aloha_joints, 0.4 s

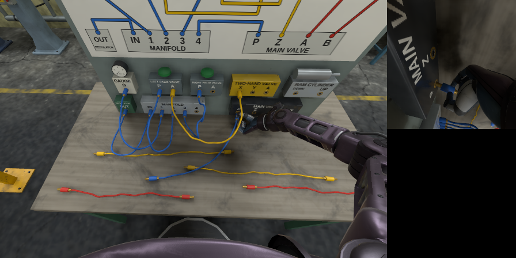R joints 58 48 -92 71 134 -29 112, 569 -162 871, 57 82 -9, -16 0 -99, 4, tips 14 28 90, 15 50 91, 5 38 53, -9 37 47, -18 36 43. Torso joints 736. Base. Head 2 56. Camera 122 -1 1445, 56 2 -83, 3 -100 0
[1.016, 0.835, -1.600, 1.235, 2.347, -0.514, 1.947, 0.05, 0.014, 0.028, 0.090, 0.015, 0.050, 0.091, 0.005, 0.038, 0.053, -0.009, 0.037, 0.047, -0.018, 0.036, 0.043, 0.736, 0.000, 0.000, 0.000, 0.027, 0.978]

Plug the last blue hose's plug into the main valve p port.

[0.979, 0.834, -1.544, 1.189, 2.373, -0.543, 1.869, 0.00, 0.016, 0.044, 0.081, 0.018, 0.034, 0.081, 0.005, 0.038, 0.052, -0.009, 0.037, 0.047, -0.018, 0.035, 0.042, 0.736, 0.000, 0.000, 0.000, 0.027, 0.978]
